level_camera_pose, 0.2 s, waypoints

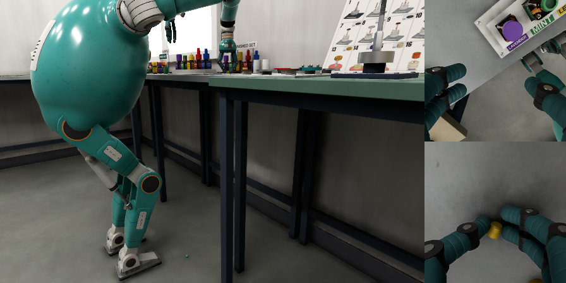R 79 7 1346, 0 100 -2, 97 1 23, 10, tips 0 -14 145, 12 14 146, -12 13 147. L -215 -154 1410, 0 100 0, -7 0 -100, 60, tips 0 40 146, 12 -37 147, -12 -38 147. Base. Camera 883, 0 28 96, 100 2 0
R520502587500600498597501523010t500500500i500500500m500500500 L446462603500600500493500400060t500500500i500500500m500500500 B500500500

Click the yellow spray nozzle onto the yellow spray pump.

R520502587500600498597501523007t500501500i500501500m500499500
